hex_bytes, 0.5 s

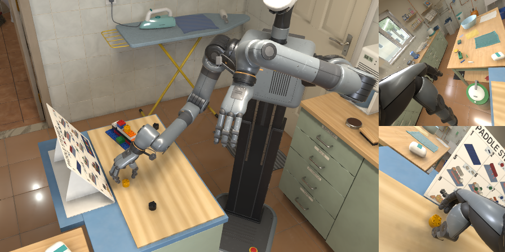R -211 1136 1081, 0 100 0, -94 0 -35, 48, tips 17 14 123, 26 78 125, 6 79 124, -13 40 67. L 141 653 826, 0 100 0, 35 0 94, 96, tips 17 13 122, 29 -106 123, 6 -107 125, -18 -107 121. Camera 1191, 3 62 79, 100 -5 0

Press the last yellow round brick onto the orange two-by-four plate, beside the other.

807812937800800800AB380183E8017F87A98008007A78008008008007FF800800800800800000800800800800800800800800800800800800
